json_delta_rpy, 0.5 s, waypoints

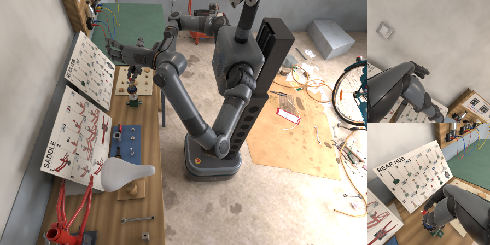R 581 -17 995, 45 55 -70, 57 -78 -25, 0, tips 15 34 124, 24 57 125, 6 44 68, -13 41 61. L 548 169 1320, 39 -91 -16, -92 -38 -9, 96, tips 17 13 122, 29 -106 123, 6 -107 125, -18 -107 121. Base. Camera 416 870 1754, -10 -60 -79, -99 7 7

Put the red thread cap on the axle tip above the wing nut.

{"right": {"position": {"x": -0.5, "y": 0.8, "z": -3.6}, "thumb": {"thumb_x": 1.1, "thumb_y": 5.0, "thumb_z": -1.4}, "index": {"index_x": 0.0, "index_y": -4.6, "index_z": -1.3}, "middle": {"middle_x": 0.0, "middle_y": 0.0, "middle_z": -0.8}, "ring": {"ring_x": 0.0, "ring_y": 0.0, "ring_z": 0.1}}, "left": {"position": {"x": 0.0, "y": 0.1, "z": 0.0}}}
